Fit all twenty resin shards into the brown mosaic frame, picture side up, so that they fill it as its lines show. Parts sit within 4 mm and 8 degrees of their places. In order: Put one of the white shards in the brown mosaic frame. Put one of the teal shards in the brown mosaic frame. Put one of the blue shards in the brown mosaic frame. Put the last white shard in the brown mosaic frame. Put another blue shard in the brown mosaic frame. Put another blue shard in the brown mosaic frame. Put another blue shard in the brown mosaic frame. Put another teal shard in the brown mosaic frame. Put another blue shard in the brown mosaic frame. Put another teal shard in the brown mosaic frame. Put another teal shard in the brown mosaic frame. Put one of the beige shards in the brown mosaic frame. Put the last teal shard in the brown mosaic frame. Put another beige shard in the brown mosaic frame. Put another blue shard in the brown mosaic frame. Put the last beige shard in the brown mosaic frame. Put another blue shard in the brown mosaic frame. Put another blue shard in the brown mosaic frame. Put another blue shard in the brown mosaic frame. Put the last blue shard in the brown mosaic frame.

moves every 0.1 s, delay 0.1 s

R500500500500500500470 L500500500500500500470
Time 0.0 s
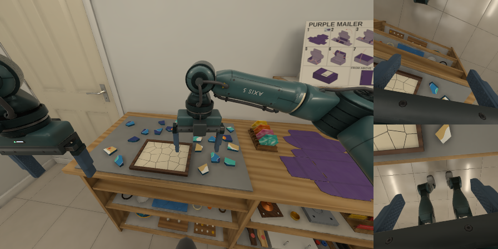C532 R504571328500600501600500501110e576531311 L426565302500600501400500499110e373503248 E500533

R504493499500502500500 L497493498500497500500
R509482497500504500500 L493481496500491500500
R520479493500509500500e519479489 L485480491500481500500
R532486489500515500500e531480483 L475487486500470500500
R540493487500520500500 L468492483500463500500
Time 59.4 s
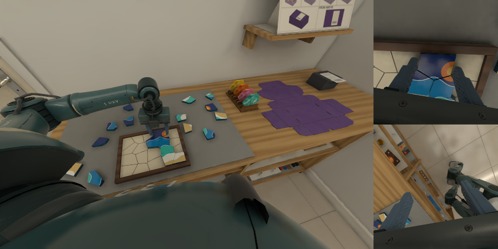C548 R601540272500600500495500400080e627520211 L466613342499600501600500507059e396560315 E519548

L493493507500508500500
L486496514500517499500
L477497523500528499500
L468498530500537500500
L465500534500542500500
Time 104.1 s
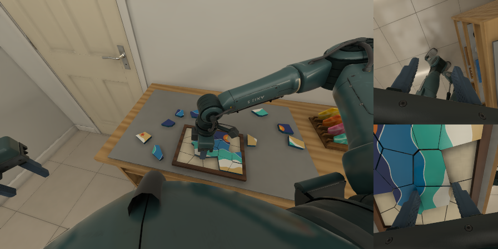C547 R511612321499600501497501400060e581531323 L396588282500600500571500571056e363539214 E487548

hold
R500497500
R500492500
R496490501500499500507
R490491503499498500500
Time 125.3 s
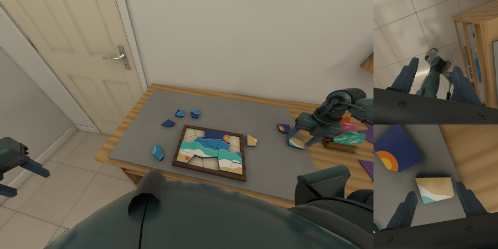C547 R613615333499600501590502457065e628545260 L396589282500600500571500571056e363539214 E487548

R500505500
R500502500
hold
R500500500500500500485
hold
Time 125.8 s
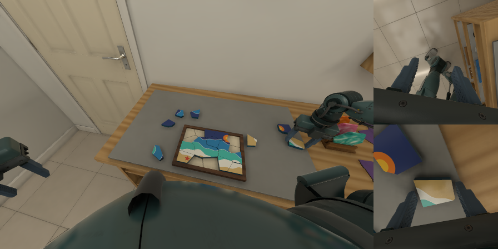C547 R613617333499600501590502457063e628544261 L396589282500600500571500571056e363539214 E487548

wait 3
R500500500500500500492
hold
hold
R500491500
R499483500
R493481498500505500500
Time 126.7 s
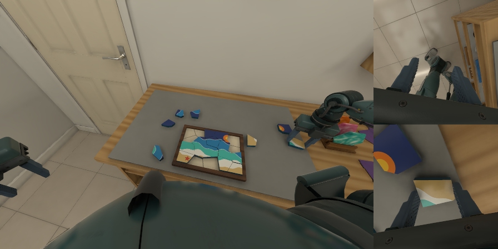C547 R613615333499600501590502457055e628544260 L396589282500600500571500571056e363539214 E487548

R486484496500512500500
R474488493500521499500
R462493491499531499500
R454497489500538500500e499500507
R449500487500541501500e499500510
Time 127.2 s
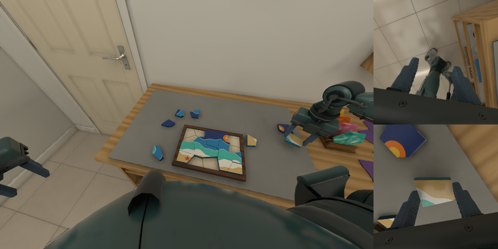C547 R599607330500600501567500426055e628544261 L396589282500600500571500571056e363539214 E487548

R448500486500542501500
R448500487500543500500
R449500487500543500500
R450500487500542501500
R450500487500542501500
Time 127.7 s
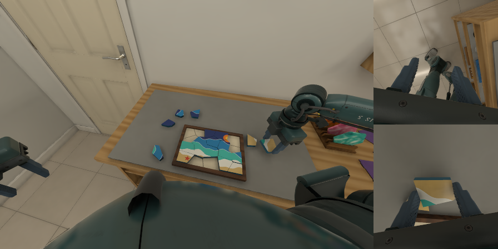C547 R571607322501600501494501400055e625540274 L396589282500600500571500571056e363539214 E487548

R450500487500542501500
R451500488500542500500
R450500488500542500500
R450500487500541501500e468488548
R451499487501541501500
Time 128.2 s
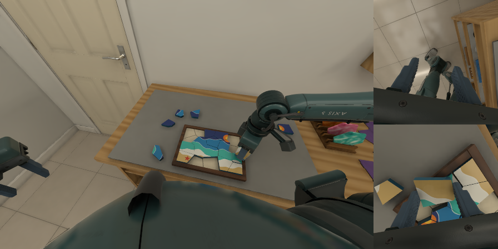C547 R546607316501600500430501428055e616536295 L396589282500600500571500571056e363539214 E487548

R452499488501540501500
R458501489500535501500
R467503492500529500500
R477504494500521500500
R486503496500513501500
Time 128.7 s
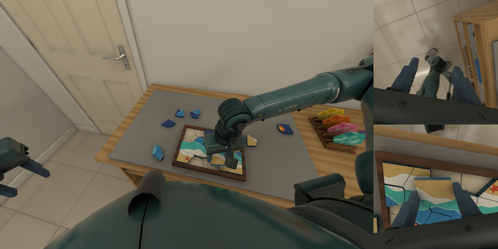C547 R521608309500600501400500492055e591535318 L396589282500600500571500571056e363539214 E487548

R493502499500506501500
R498502500
hold
hold
R500501500
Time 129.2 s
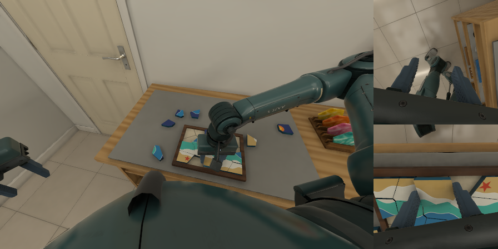C547 R518609308499600501400499500055e590535319 L396589282500600500571500571056e363539214 E487548

R500503500
R500504500e499498501
R501505500
R502504502
R502503503
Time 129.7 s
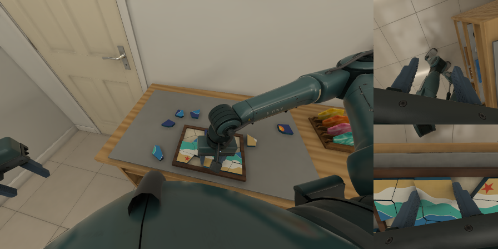C547 R518611309500600501400500500055e590536319 L396589282500600500571500571056e363539214 E487548

R502503502
R501503500
R499502500
R499502500
hold
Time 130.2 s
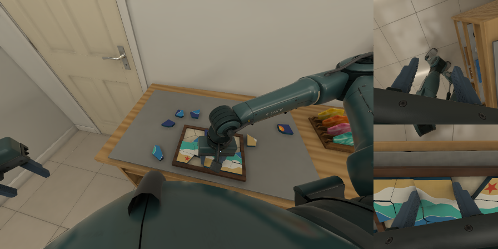C547 R518613309500600501400500500055e590536319 L396589282500600500571500571056e363539214 E487548

hold
hold
R500500500500501500510
R500500500500501500504
R500497500
R500492500
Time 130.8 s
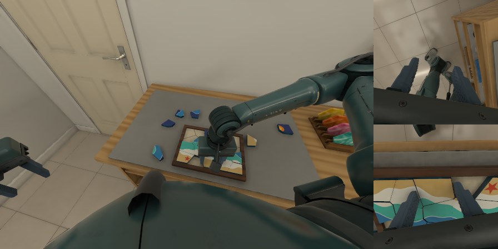C547 R519613309500600501400500501059e590536319 L396589282500600500571500571056e363539214 E487548

R497489501500499500485
R491490502500497500500
R481494504500495500500
R469497508500493500500
R459498510500491500500
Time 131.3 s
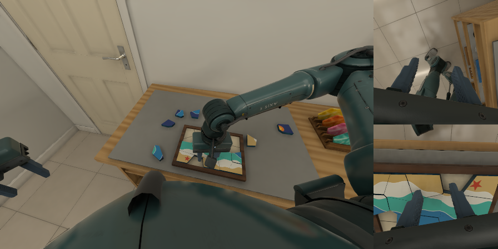C547 R512608311500600501400500495044e586534321 L396589282500600500571500571056e363539214 E487548

R451499511500489500500e450498517
R448500513500487500500e446499513
R447500513500487500500e448502509 Le500500500
R449500512500488501500e451503505
R453500512500489501500e457504502
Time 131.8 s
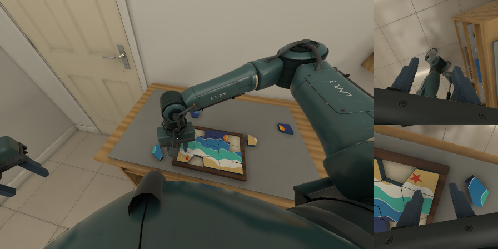C547 R482608318500600500404500471044e554534330 L396588282500600501571500571056e363539214 E487548

R459503510501490501500
R467506508501492500500
R477509506500494500500
R486508504500496501500
R493506502
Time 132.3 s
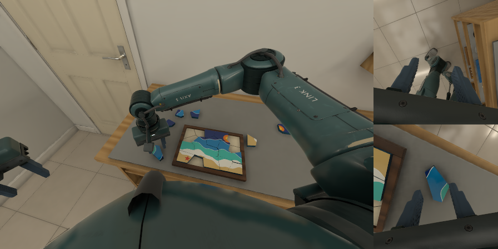C547 R466611321500600500409500458044e538538329 L396589282500600500571500571056e363539214 E487548

R497503501
R499502500
hold
hold
R501500500
hold
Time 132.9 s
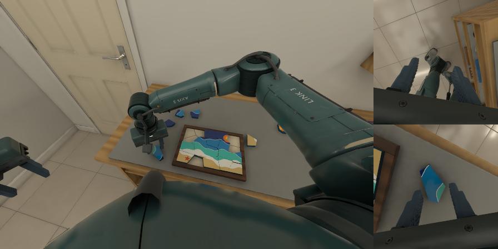C547 R465612322500600501410500457044e538539329 L396589282500600500571500571056e363539214 E487548

hold
R500504500
R500508500
R500510500
R500508500
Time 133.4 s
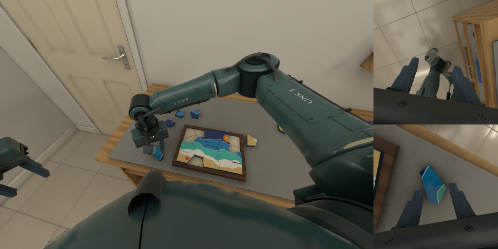C547 R465614322500600501409500458044e538540329 L396589282500600500571500571056e363539214 E487548

R500505500
hold
hold
R500500500500500500486
hold
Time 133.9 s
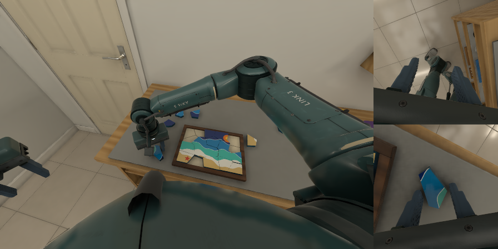C547 R465616322500600501409500457044e537541329 L396589282500600500571500571056e363539214 E487548

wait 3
R500500500500500500491
hold
hold
R500491500
R500483501500499500500
R503481502500495500500
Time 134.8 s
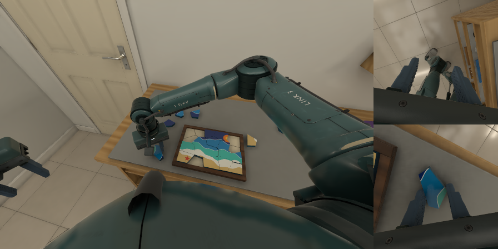C547 R465615322500600500410500457035e538541329 L396589282500600500571500571056e363539214 E487548

R509484503500490500500
R516488507500481500500
R523493510500471500500
R530497512500464500500
R533500514500459499500
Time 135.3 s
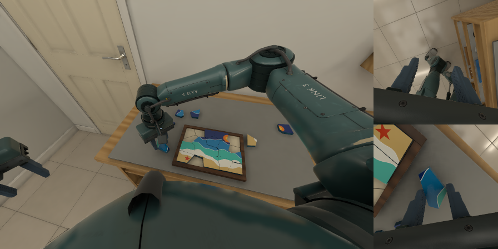C547 R472607325499600501426500433035e545536330 L396589282500600500571500571056e363539214 E487548

R534501515500457499500
R534500514500457500500
R533500513500460500500
R530500512500464500500
R524502510500470500500e522497495
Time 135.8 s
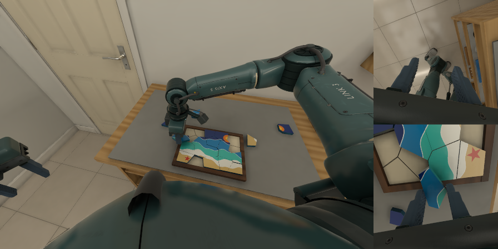C547 R492607333499600501502501400035e567536328 L396589282500600500571500571056e363539214 E487548

R518504508500476499500
R512503505500484499500
R507502503500491500500
R503503501500496500500
R501503500
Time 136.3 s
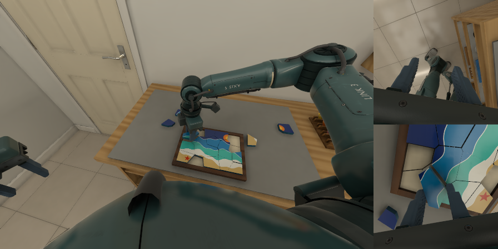C547 R500608336499600501534501406035e572535327 L396588282500600500571500571056e363539214 E487548

hold
hold
hold
R500500500500499500500
R500502501
R500504501
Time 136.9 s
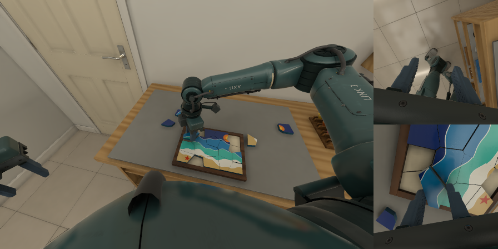C547 R500608336500600501535501406035e572535327 L396588282500600500571500571056e363539214 E487548

R500505499
R499506497
R499506496
R499504498
R499502500
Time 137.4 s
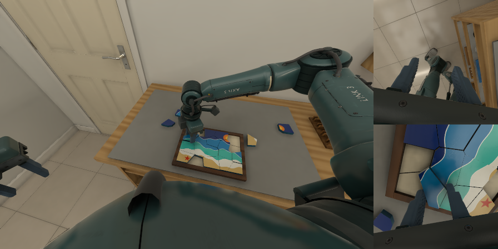C547 R500611336500600501536501407035e572537327 L396588282500600500571500571056e363539214 E487548

hold
hold
hold
R500500500500500500510
R500500500500500500504
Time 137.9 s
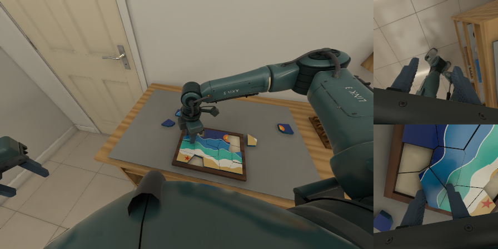C547 R499612336500600501536501407037e571537327 L396588282500600500571500571056e363539214 E487548

R500497500
R500492500
R503490500500501500528
R510492500500502500500
R523495501500504500500
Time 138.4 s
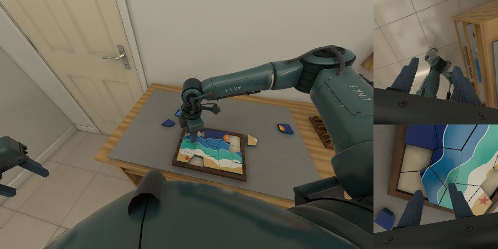C547 R500609336500600501535501406046e572536327 L396588282500600500571500571056e363539214 E487548

R538497501500507500500
R550498501500509500500
R559499501500511500500e553497471
R564500501500512500500e554497464
R565501501500512500500
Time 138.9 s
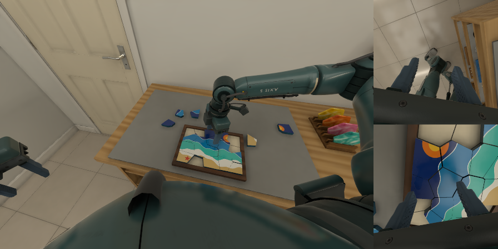C547 R526608336499600501519501402067e593535317 L396589282500600500571500571056e363539214 E487548

R562500501500511499500
R558500501499511499500
R549502501499509500500
R540506501500507500500
R529508501500505499500
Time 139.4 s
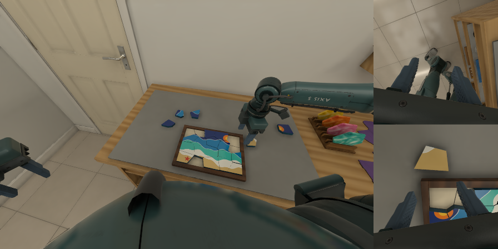C547 R557609337498600501499501400067e616537295 L396589282500600500571500571056e363539214 E487548

R518508500500504499500
R509506500
R504504500
hold
hold
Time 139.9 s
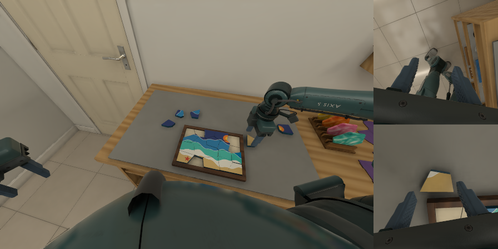C547 R564612337499600501495501400067e619539289 L396589282500600500571500571056e363539214 E487548

hold
R500504500
R500509500
R500510500
R500508500
R500505500
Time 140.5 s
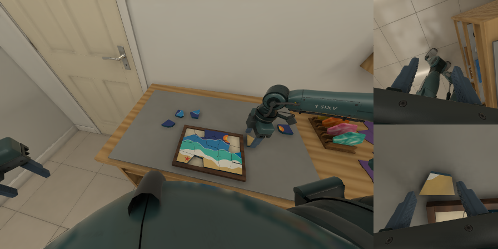C547 R564615337499600501495501400067e619539289 L396589282500600500571500571056e363539214 E487548

hold
hold
R500500500500500500486
hold
hold
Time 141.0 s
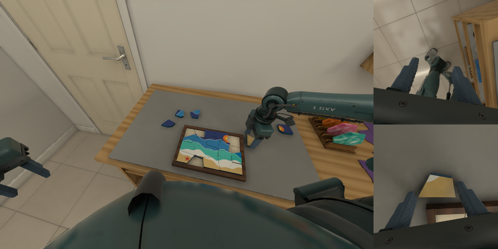C547 R564617337499600501495501400060e619540290 L396589282500600500571500571056e363539214 E487548

hold
hold
R500500500500500500491
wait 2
R500492500
R499483500500499500500
R493481497500495500500
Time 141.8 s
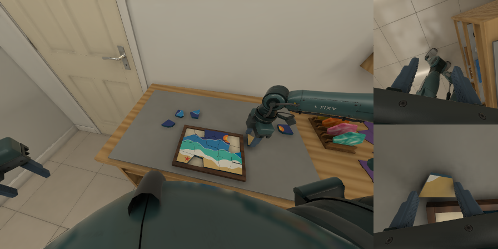C547 R564614337499600501495501400059e619539289 L396589282500600500571500571056e363539214 E487548

R485483493500489500500
R472488487500479500500
R459493481499468500500e485493523
R448498476499460500500e478492533
R441499473500455500500e468493541
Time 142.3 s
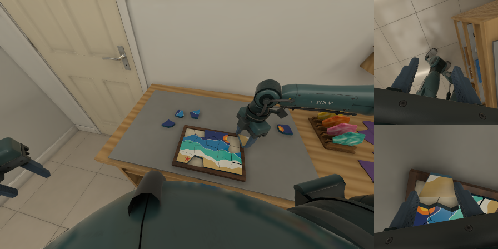C547 R549608330500600501535501406059e616537294 L396589282500600500571500571056e363539214 E487548

R439500471500453500500e461494544
R440500471500454501500
R443500473499457501500
R448500476499461501500
R458502480500468501500
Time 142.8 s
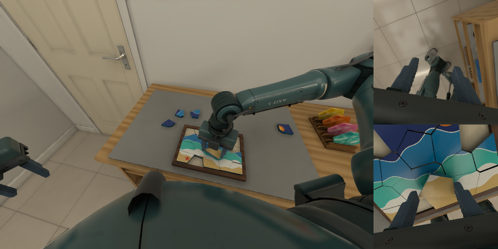C547 R517607314500600500594500465059e593534317 L396589282500600500571500571056e363539214 E487548

R467503484500475501500
R478503490500483500500e474499511
R487503494500490500500e483498506
R494503497
R499502500500499500500
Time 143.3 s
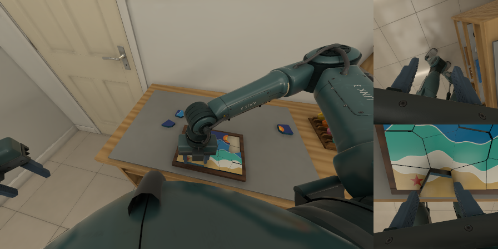C547 R503609308500600501600500501059e573535326 L396589282500600500571500571056e363539214 E487548

hold
hold
R500500500
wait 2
R500501500
R500502500
R500504500
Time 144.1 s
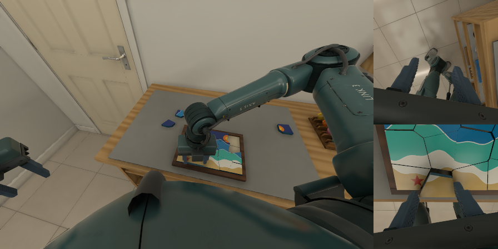C547 R503610308500600501600500501059e573535326 L396589282500600500571500571056e363539214 E487548

R500505500
R501504503
R502503505
R501503503
R500503500
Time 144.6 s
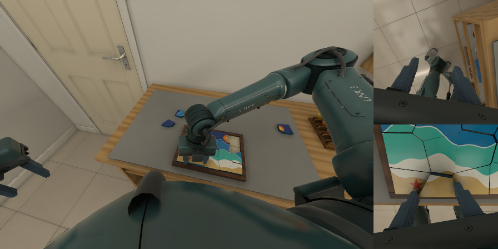C547 R504612309500600501600500501059e574536326 L396589282500600500571500571056e363539214 E487548

R500503499
hold
hold
R500500500
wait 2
R500500500500500500510
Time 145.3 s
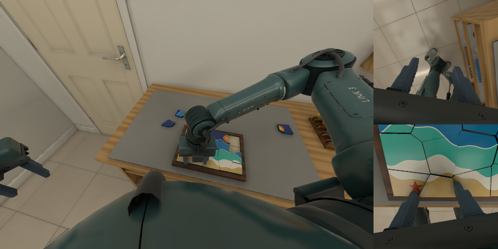C547 R504613309500600501600500501059e574537326 L396589282500600500571500571056e363539214 E487548

R500500500500500500504
hold
hold
R500497500
R500492500
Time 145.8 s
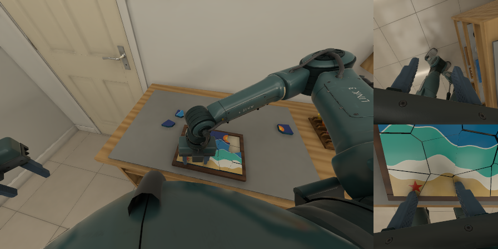C547 R504612309500600501600500501063e574537326 L396589282500600500571500571056e363539214 E487548

R498489503500501500489
R495490508500503500500
R489493518500508500500
R483496530500513500500
R477499541500517500500
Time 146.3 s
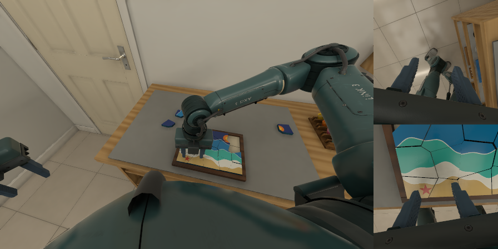C547 R500608315500600501600500492052e573535327 L396589282500600500571500571056e363539214 E487548

R473500548500519500500
R471501551500521500500e473500505
R470501552500522501500 Le500501500
R471500550501521501500
R474500547501519500500
